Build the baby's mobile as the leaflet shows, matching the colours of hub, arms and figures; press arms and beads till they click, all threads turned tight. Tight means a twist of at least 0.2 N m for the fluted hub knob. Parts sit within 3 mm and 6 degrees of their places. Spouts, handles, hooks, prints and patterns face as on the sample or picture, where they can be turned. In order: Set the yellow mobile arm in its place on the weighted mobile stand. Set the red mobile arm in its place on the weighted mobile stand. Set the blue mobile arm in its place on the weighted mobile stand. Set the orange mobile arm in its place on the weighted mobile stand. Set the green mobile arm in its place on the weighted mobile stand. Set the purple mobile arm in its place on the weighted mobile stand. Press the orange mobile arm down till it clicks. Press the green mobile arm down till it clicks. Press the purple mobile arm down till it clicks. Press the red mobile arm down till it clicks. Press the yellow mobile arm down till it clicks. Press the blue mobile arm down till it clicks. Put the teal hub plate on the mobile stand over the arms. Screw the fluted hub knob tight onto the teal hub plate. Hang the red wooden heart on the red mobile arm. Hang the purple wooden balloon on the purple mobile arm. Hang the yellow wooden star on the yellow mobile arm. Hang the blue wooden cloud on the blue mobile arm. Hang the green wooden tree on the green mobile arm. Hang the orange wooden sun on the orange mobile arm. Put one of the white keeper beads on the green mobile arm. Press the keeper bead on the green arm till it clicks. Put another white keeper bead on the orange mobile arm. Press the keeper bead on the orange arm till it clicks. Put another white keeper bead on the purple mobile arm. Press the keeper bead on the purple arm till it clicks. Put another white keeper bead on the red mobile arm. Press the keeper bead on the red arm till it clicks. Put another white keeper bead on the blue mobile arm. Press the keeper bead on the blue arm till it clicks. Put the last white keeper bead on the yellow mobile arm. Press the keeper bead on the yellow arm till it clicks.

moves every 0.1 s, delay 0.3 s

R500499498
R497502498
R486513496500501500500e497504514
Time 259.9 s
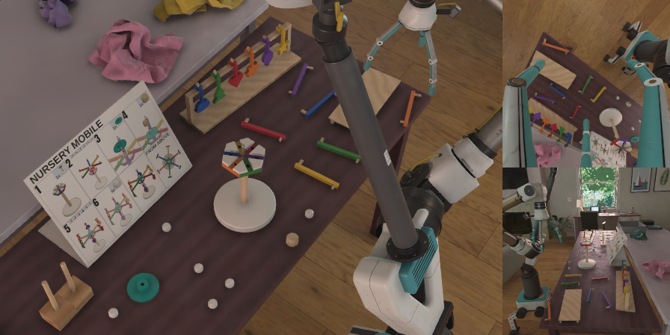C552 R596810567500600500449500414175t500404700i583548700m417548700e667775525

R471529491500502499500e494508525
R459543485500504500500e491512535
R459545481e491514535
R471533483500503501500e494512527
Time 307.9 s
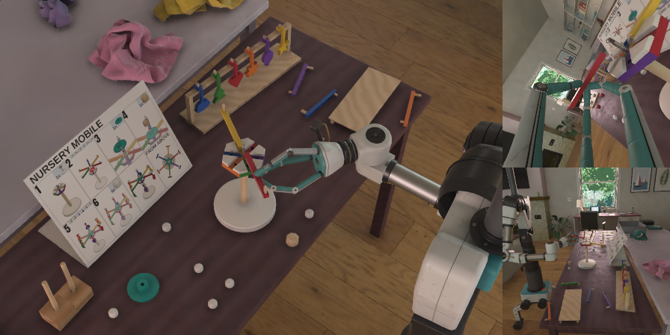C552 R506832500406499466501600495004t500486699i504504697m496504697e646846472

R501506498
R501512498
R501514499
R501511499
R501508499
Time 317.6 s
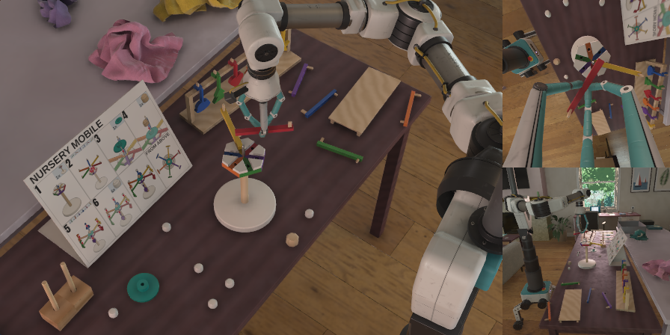C552 R508816523501600506492494599006t500488698i504507696m496507696e590760547

R502525522497463497500
R502530516498470497500
R502529509499481498500
R501522504499490499500i465474477m534474478
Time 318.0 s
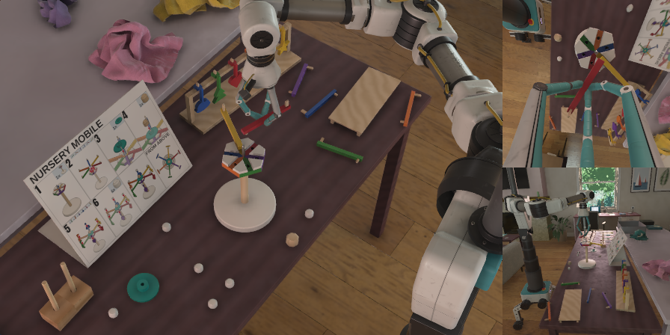C552 R509821535504600503440500580006t500488698i504507696m496507696e592761548

R500513500
R501506499
hold
R500500498
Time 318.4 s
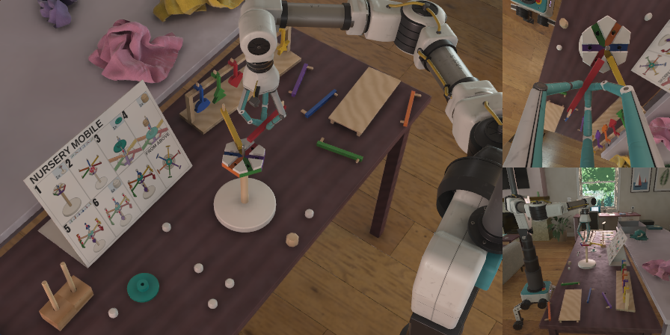C552 R510830538505600502424503565006t500488698i504507696m496507696e594764548

R500499498
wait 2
R501504498499500500500
R501509498498500500500
R501513498
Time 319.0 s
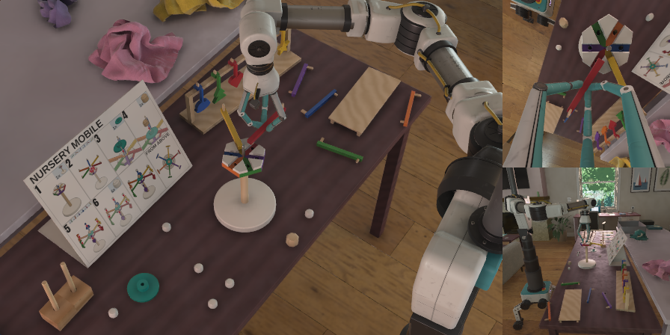C552 R510831539505600502424503565006t500488698i504507696m496507696e594765548

R500512499
R500511498499500500500
R500510498498500501500
hold
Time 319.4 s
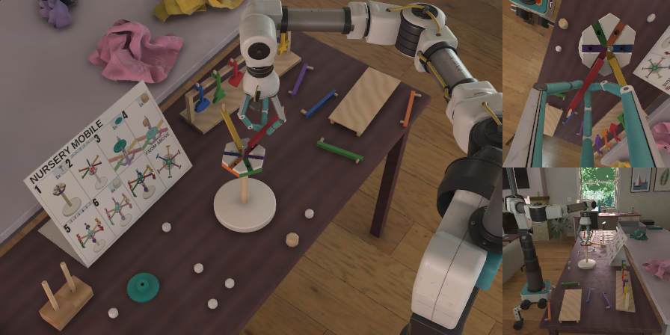C552 R510834538505600500424504565006t500488698i504507696m496507696e594766548

Ri465475477m535475477
hold
hold
hold
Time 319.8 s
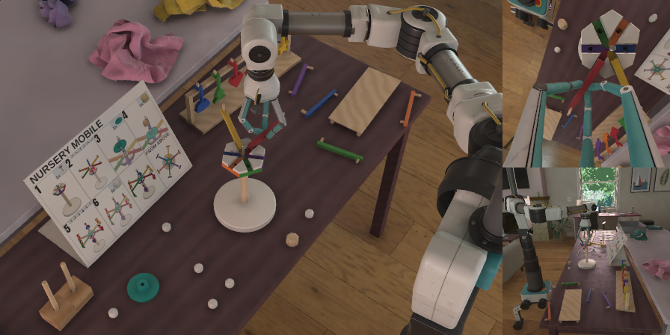C552 R510838538505600498424505565006t500487698i503507696m496507696e595768548

R499500498i466475478
R499499498500499500500t500525490i477482486m524482486
Rt500504498i499495498m501494498
Rt500490501i516504503m485504503
Rt500488502i519506504m482506504
Rt500489502i520507504m481507504
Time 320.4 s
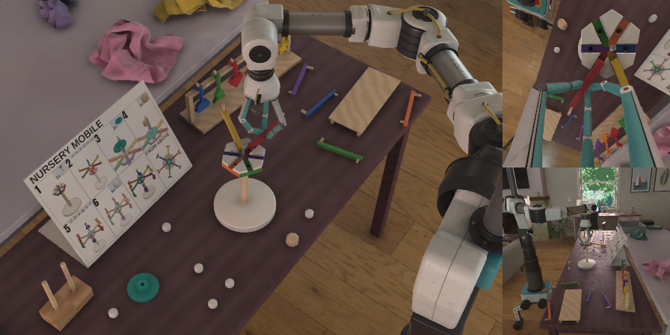C552 R510838538505600498424505564006t500487698i503507696m496507696e595768548

Rt500496501i507503501m493503501
R501499499i500501500m500500499
Rt500502500i499500500m503499499
hold
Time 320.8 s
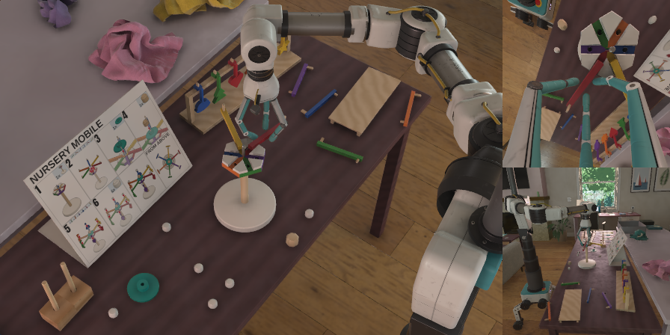C552 R509838538505600498423505564037t500475700i521512700m478512700e595768548

Ri499499500
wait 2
R500492498
R500485498
R499478499
R499476500501501500500
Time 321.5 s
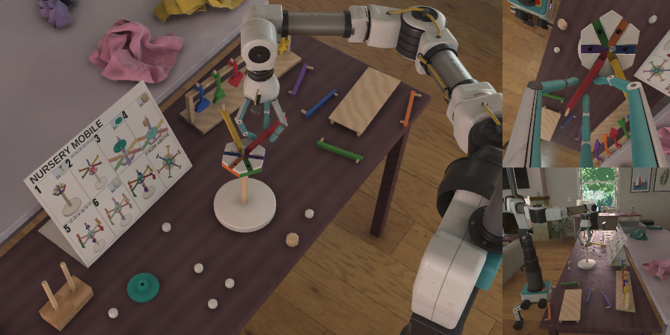C552 R509838538505600498423505564036t500476700i521512699m479512699e595768548

R499475505501505500500
R498476511501511500500t500501500i499499500m501499500
R498483523501522500500t500505499i494497499m505497499
R497491534501532500500t500501500i499500500m501500500
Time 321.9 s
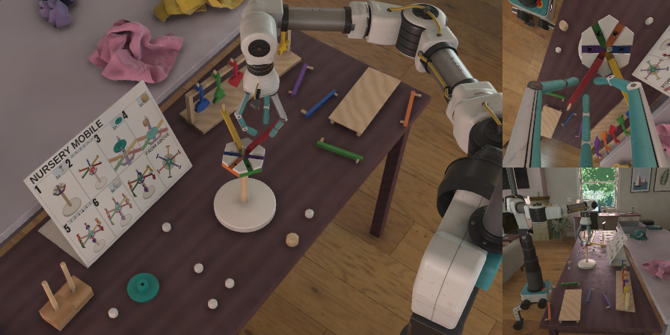C552 R509834538505600498423505564036t500476700i521512699m479512699e594766548

R498497542502538500500
R499500544502541500500
R502503543503542500500i501500500
R506506541503543500500
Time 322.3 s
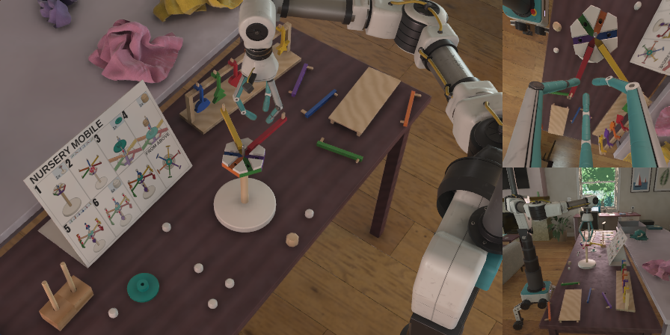C552 R509827544504600498435504576029t500479699i518510699m482510699e594764548

R511511538502543500500
R516514535502542500500
R521518532502542500500
R525521530503542500500
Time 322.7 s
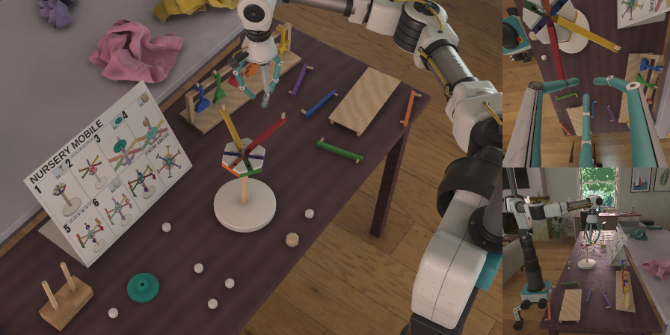C552 R509828560504600498483502599033t500477700i520511699m480512699e594764548

R527524529502543500500
R528524528502543501500
R528525528502543501500e520506502
R528524527502542500500
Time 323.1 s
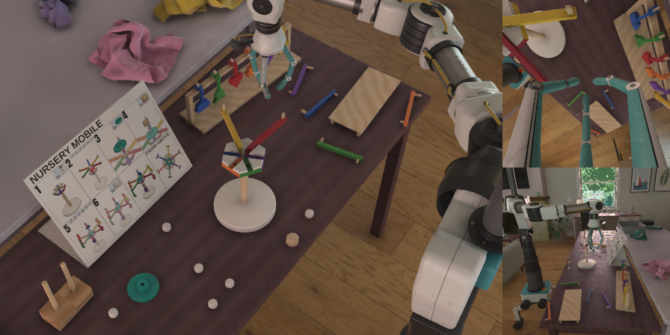C552 R515834572504600498533500594033t500477700i520511699m480512699e599766549

R529525527502542500500
R529525528501542500500
R528525528501543501500
R528524528501543501500
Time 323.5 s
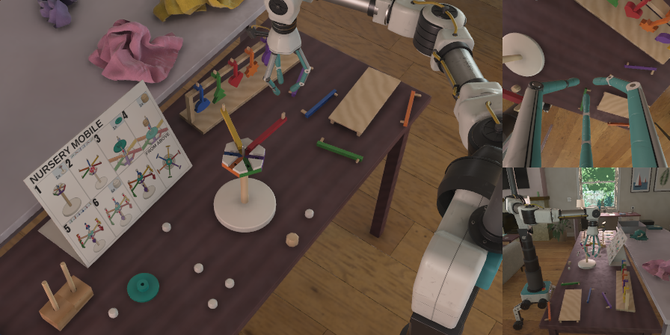C552 R523842581502600499570499571033t500477700i520511699m480512699e606768550

R529524527502543500500
R528524527502542500500
R528525527501542500500
R528525528501542500500
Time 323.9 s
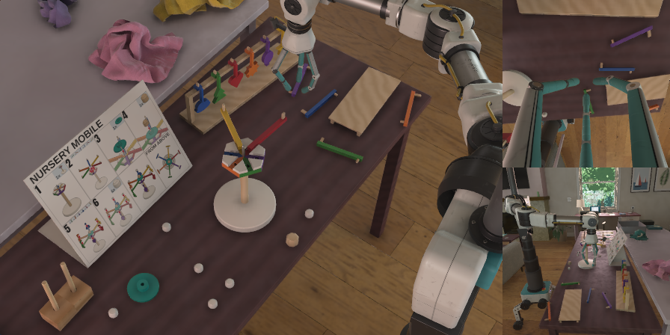C552 R533851591502600499596499529033t500477700i520511699m480512699e611770550

R528526528501542500500
R528527527501541500500
R523532521501534501500
R517537515501525501500
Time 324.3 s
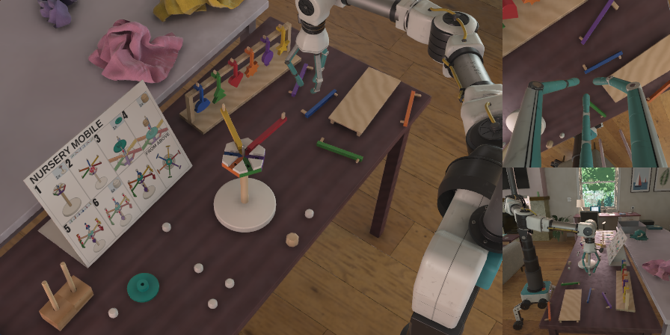C552 R542860601501600499598498479033t500477700i520511699m480512699e614773549

R509534507501514500500
R504526502
R502513499
R501505498
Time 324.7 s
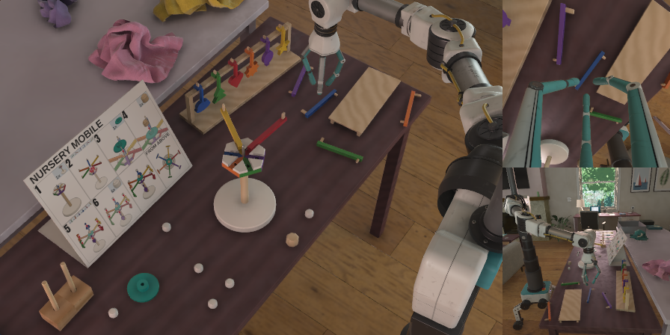C552 R551870610500600499579499438033t500477700i520511699m480512699e613778548

hold
hold
hold
hold
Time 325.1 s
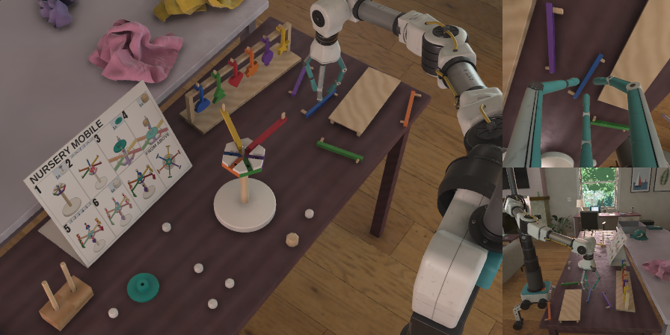C552 R553879611501600499573499432033t500477700i520511699m480512699e611781547

hold
hold
R501497498
hold
hold
R500497498
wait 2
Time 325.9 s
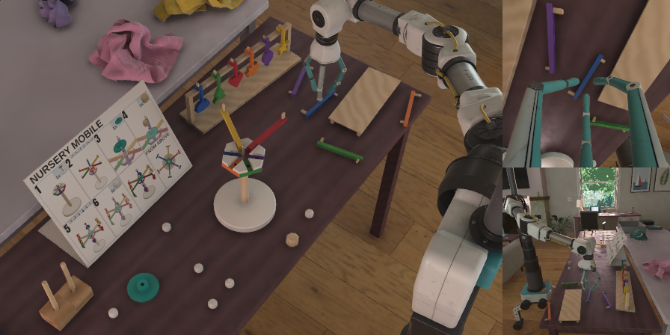C552 R553879611501600499573499432033t500477700i520511699m480512699e611781547

hold
R501505496
R501513495500501500500
R501521494
R501524495
R501522496
R501518497
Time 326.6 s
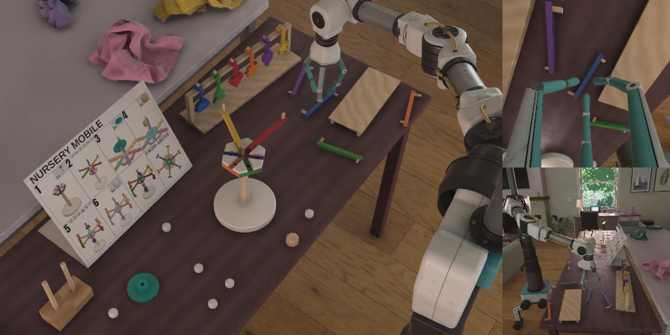C552 R553880611501600499573499432033t500477700i520511699m480512699e610782547

R501511497
hold
hold
Rt500503500i498499500m502499500
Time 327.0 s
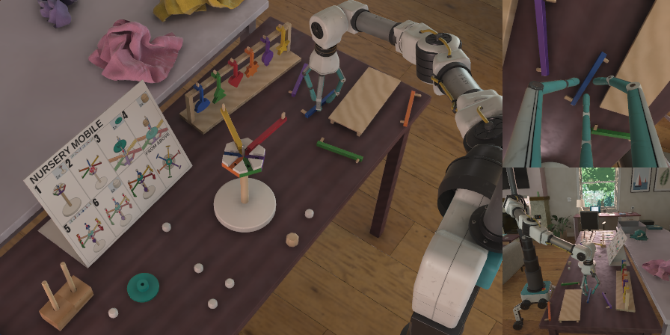C552 R553889610501600499573499431033t500477700i520511699m480512699e607786546

Rt500509500i493496500m506496500
Rt500512500i490494500m510494500
Rt500506500i491495500m509494500
Rt500501500i499500500m504498500
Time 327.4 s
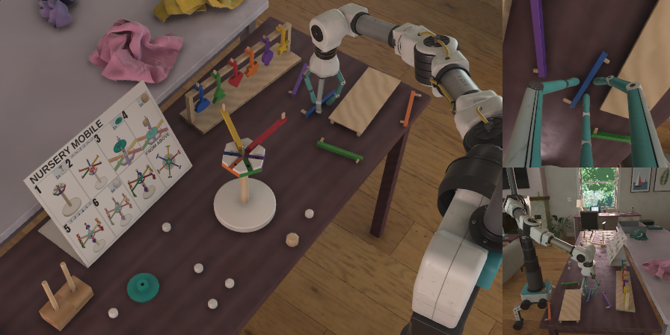C552 R553891610501600499573499431032t500478700i519511699m480511699e607786546

Rt500503499i499499499m501499499
Rt500518494i484489493m516490493
Rt500530487i466480482m533480482
Rt500539481i457473473m542473473
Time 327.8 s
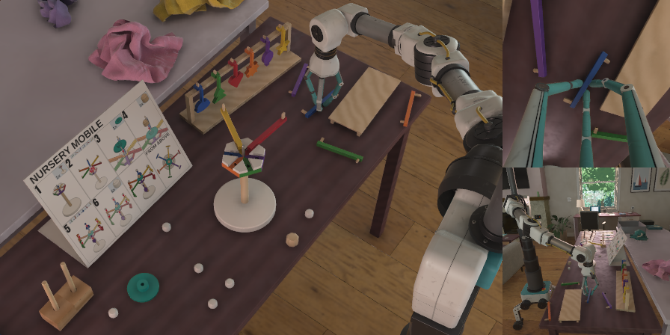C552 R553891610501600499573499431014t500485700i511507700m489507700e607786546

Rt500537481i466474477m533474478
Rt500534484i468474479m533476478
Rt500533485i466476478m533476479
Rt500534484i465475476m534475477
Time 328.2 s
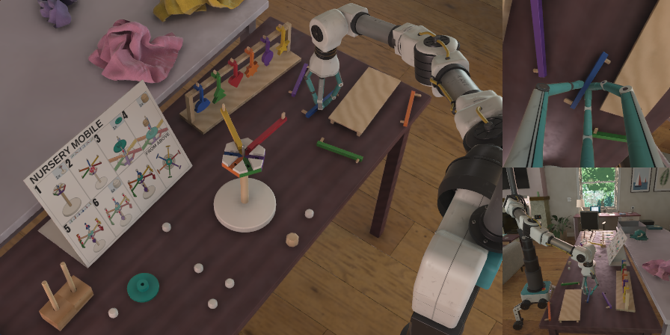C552 R553891610501600499573499431005t500489699i504507697m496507697e607786546

hold
Rm534475478
R501493498
R501485498m534475477
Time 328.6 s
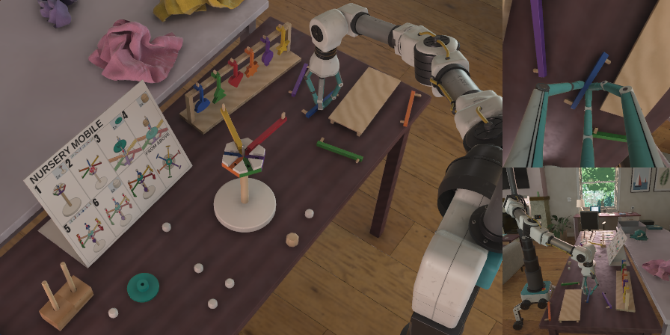C552 R553891610501600499573499431005t500490698i504507697m497507697e607786546

R500474498
R498465496501501501500
R491458489500504500500
R479454479500509500500i464474476
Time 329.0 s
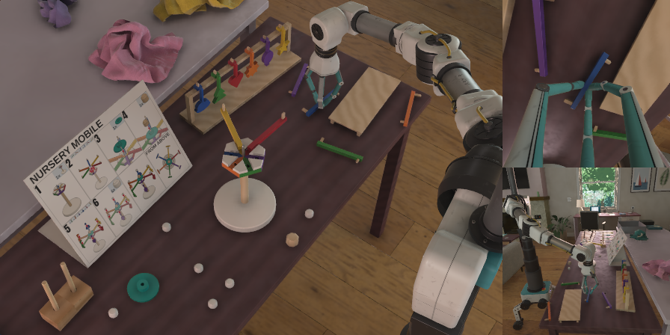C552 R553889610501600499573499431005t500490698i504507697m497507697e608786546

R468452470500513500500
R463452464500516500500
R461452462500517500500
R460452462500517500500i465474476
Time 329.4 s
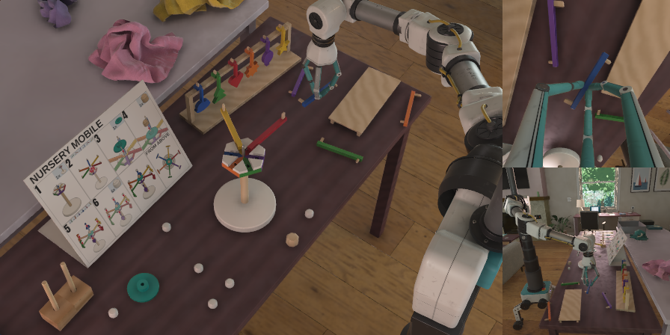C552 R548875606500600500568500427005t500490698i504507697m497507697e613780548

R459452462500517500500
R459452462500517500500
R459452461499517500500
R460452462499517500500
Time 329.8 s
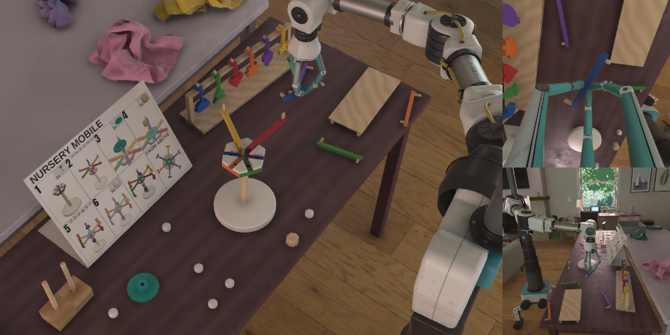C552 R535859595500600500553500415005t500490698i504507697m497507697e612774549

R459452462500517500500e470484499
R460452462500518500500
R459453461500518500500
R459454461500518500500
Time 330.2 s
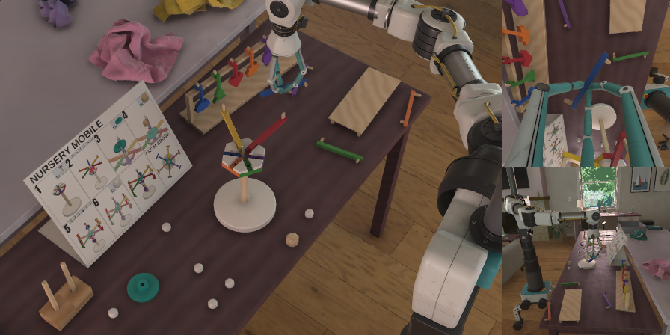C552 R521844582500600500535500406005t500490698i504507697m497507697e605770549

R457457460500517500500
R455462458500518500500
R453469455500518500500
R451476453500518500500
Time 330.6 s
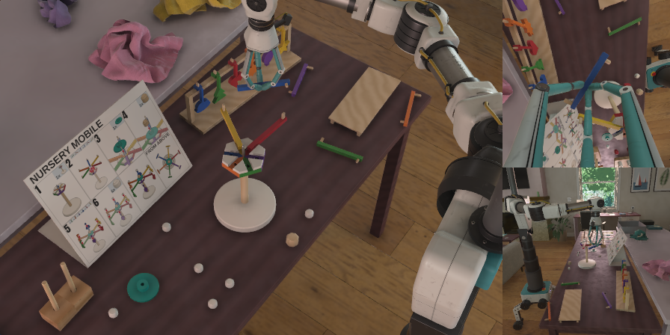C552 R506828570500600500514500401005t500490698i504507697m497507697e594765548

R451484454500517500500
R455491458500516501500
R463497465500513501500
R473499474500509501500
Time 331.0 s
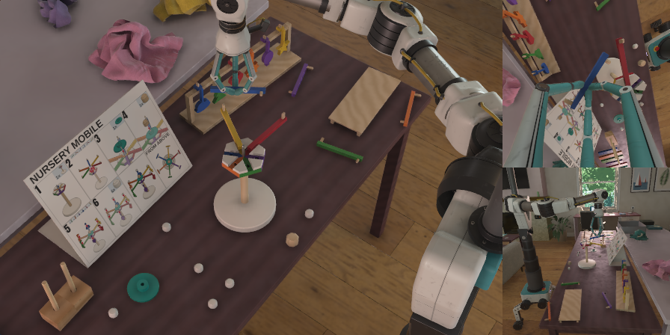C552 R490818555500600500493500400005t500490698i504507697m497507697e579760544

R483499483500506501500
hold
R498499496
hold
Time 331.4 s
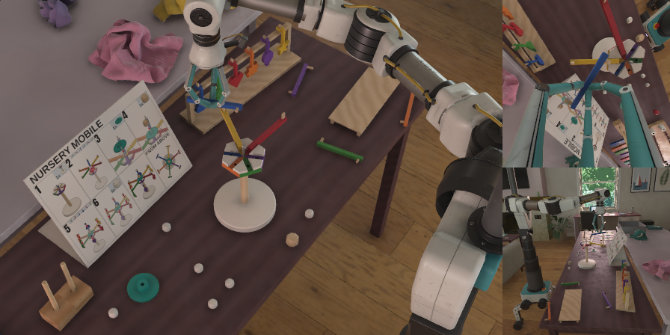C552 R477817544500600500479500402005t500490698i504507697m497507697e566759538

hold
hold
hold
R501500499
hold
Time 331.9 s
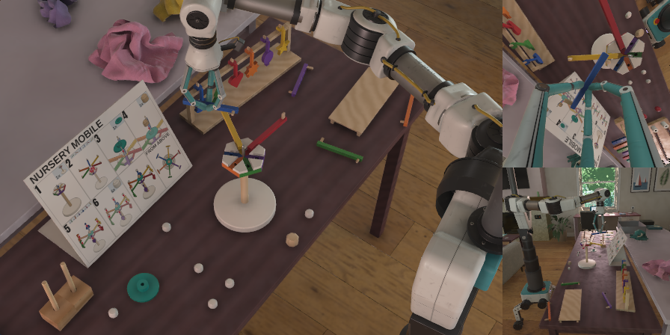C552 R476817543499600500477500403005t500490698i504507697m497507697e564759537

hold
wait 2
B498504500
B494516500
B488530500
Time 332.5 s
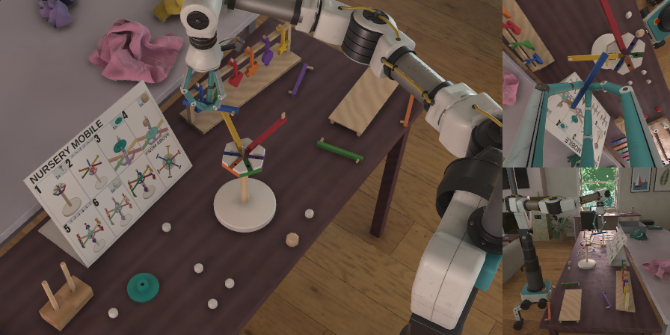C552 R476818543499600500477500403005t500490698i504507697m497507697e565760537

R499496492501500499500 B484540500
B484539500
B489528500
B495511500
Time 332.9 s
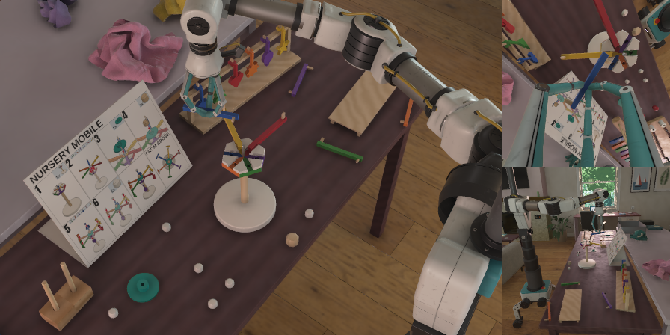C552 R475819536499600499477499403005t500490698i504507697m497507697e563760530

hold
hold
hold
hold
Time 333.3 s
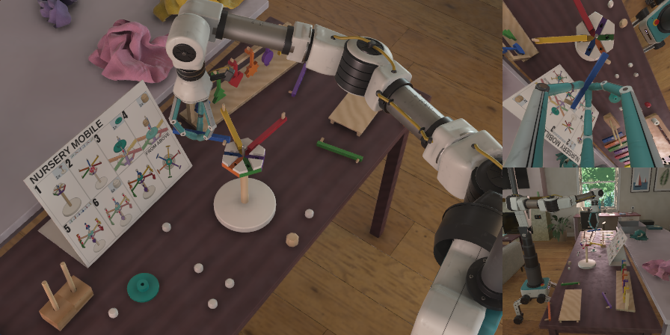C552 R471817520500600502477502403005t500490698i504507697m497507697e561759516

hold
hold
hold
hold
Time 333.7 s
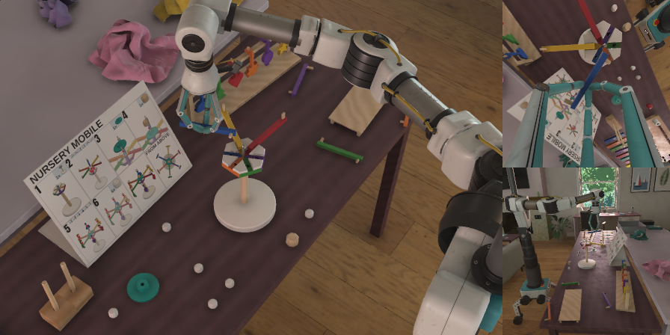C552 R474818526500600500477499403005t500490698i504507697m497507697e563760519

hold
hold
R501499498504500499500 B500500500
R500500496510500498500
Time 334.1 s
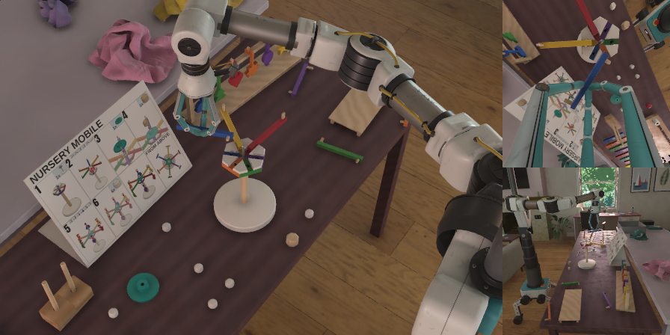C552 R473818524500600500477500403005t500490698i504507697m497507697e561759518

R499501493518500497500
R498503492524500496500
R499505491531500495500
R499507491536500494500
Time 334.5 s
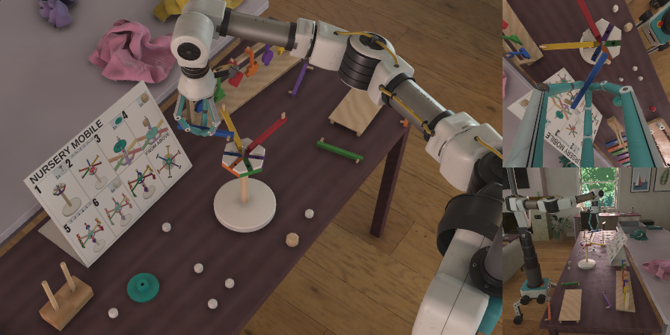C552 R473818524501600507477507403005t500490698i504507697m497507697e561759517

R498508490539500493500
R498510490540500493500e467492473
R498511490540500493500e462488466
R499511492540500493500e458483458
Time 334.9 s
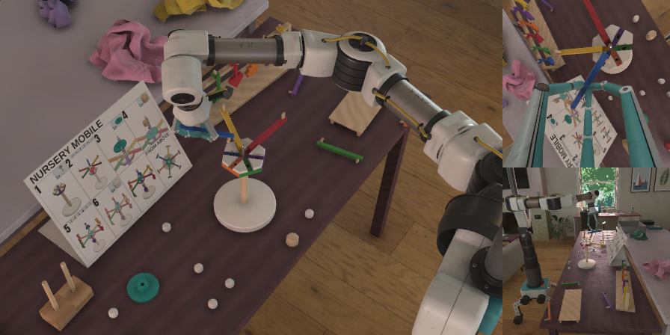C552 R473820524508591541479542412005t500490698i504507697m497507697e556756514

R499512493540500493500e455487450
R500512496540500493500e454499443
R500512497539500493500
R499513497538500494500
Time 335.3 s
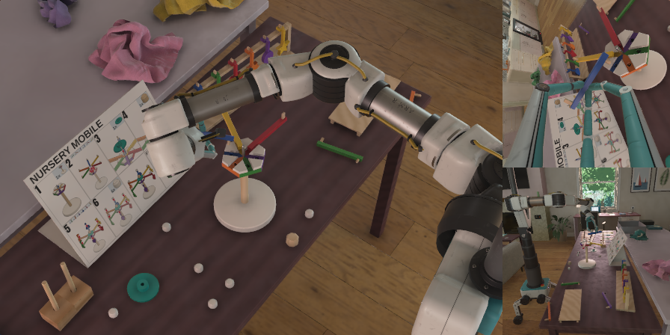C552 R473822524514561578484579441005t500490698i504507697m497507697e543752503

R500520497533500494500
R500525497527499496500
R501524498517499497500
R501519498
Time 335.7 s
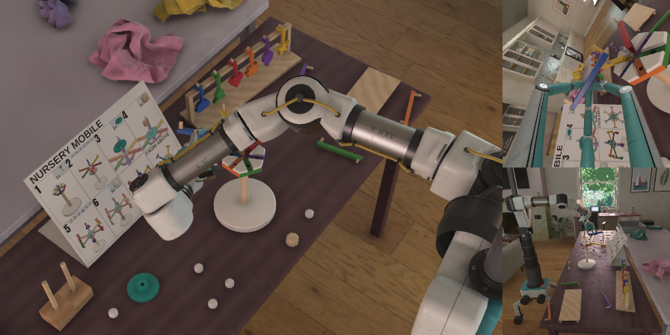C552 R473824525518525595491597477005t500490698i504507697m497507697e528755484

R501511498
R501506499501500500500
hold
hold
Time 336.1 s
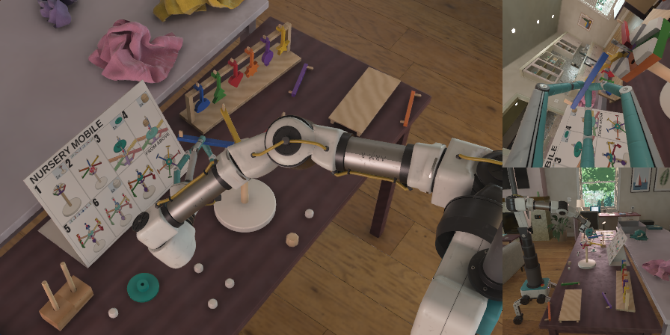C552 R472830524518500598496600501005t500490698i504507697m497507697e524770473

hold
R501505500
R502510501499500501500
R502512501
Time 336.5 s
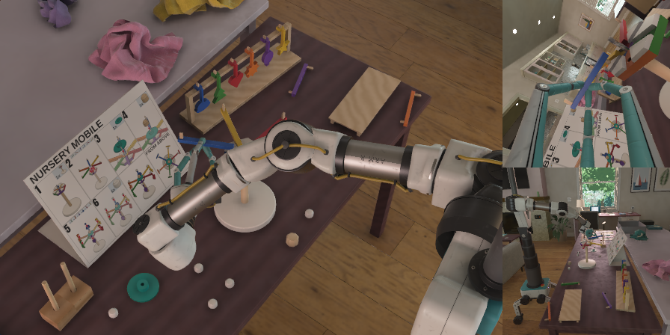C552 R472832525518499598496600502005t500490698i504507697m497507697e524772472

R501509500
R501507499
R501506498
R501507498500500499500
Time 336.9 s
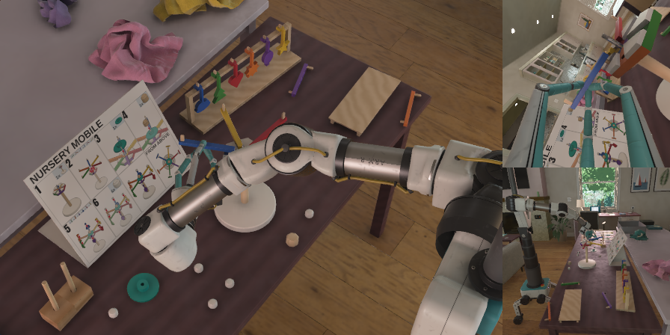C552 R473836525518500598495600501005t500490698i504507697m497507697e524774472

R501508499500500498500
Ri464474476
R501502499m534474477
hold
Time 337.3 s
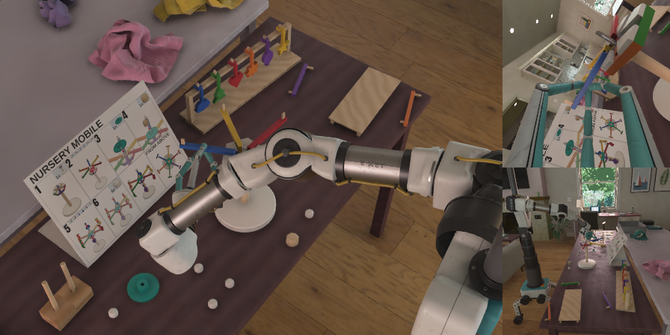C552 R473838525518500598495600501005t500490698i504507697m497508697e524776471

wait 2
R501500498500499500500t500526488i472480483m527480484
Rt500509497i490493496m510493496
Rt500499500i500501500m500501500
Ri501501500m499501500
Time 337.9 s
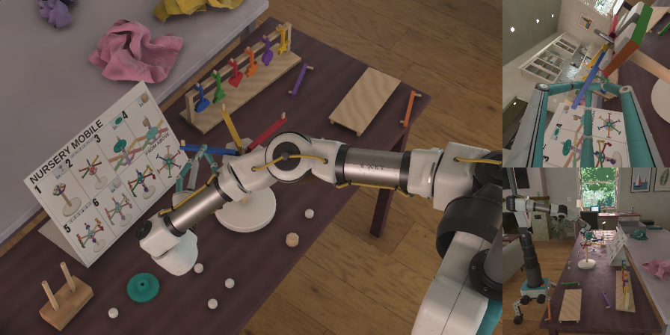C552 R473839525518500598497600501005t500489698i504507697m497507697e524778470

Rt500499500i501501500m499501500
Ri501501500m498501500
Rt500496499i506503500m494503500
Rt500489500i512504501m488504501
Rt500488500i512503501m488503501
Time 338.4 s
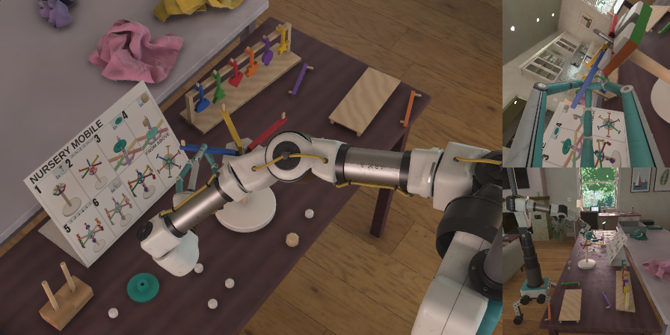C552 R473840525517500598497600501010t500486699i506508698m495508697e524778470

Rt500495501i508502501m491501502
Ri504501501
Rm498500501
Rm499500500
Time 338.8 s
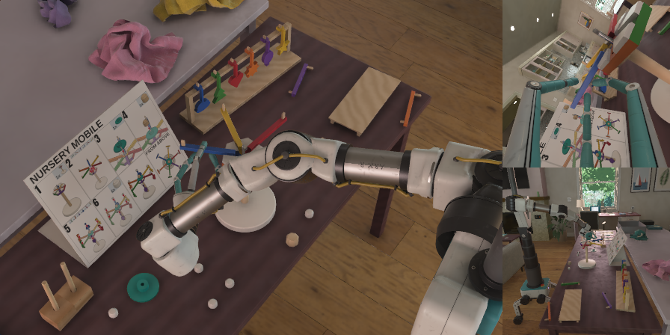C552 R473840525517500598497600501033t500474699i518512699m483512698e524778470

Ri501500500
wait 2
R499499492
R498499485
R497499479
R497498476
R496495473499500501500
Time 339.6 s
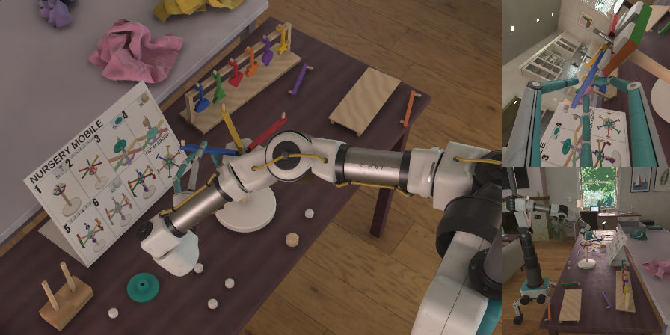C552 R473840525517500598497600501036t500476699i521513700m479512700e524778470

R496489472498500503500i499499500m501500500e494492487
R497471478495500508500t500505499i493496498m507496498e494467501
R501452488491501514500t500501500i499499500m501499500e498443519
R511440502487502520500e509424542
